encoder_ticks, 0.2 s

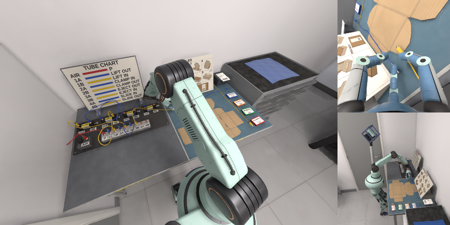R joints -12 53 85 -54 66 -41, 548 -68 64, -3 -74 -67, 2 67 -74, 28, tips 0 -22 147, 18 11 146, -19 11 146. Torso joints 315. Base. Head -20 53. Camera 38 184 709, 56 -21 -80, -34 -94 0
1914,2649,3017,1438,2794,1587,28,0,-22,147,18,11,146,-19,11,146,315,0,0,2048,1820,2652

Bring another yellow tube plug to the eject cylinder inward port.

1940,2685,2987,1457,2803,1605,28,0,-22,147,19,11,146,-19,11,147,315,0,0,2048,1820,2652
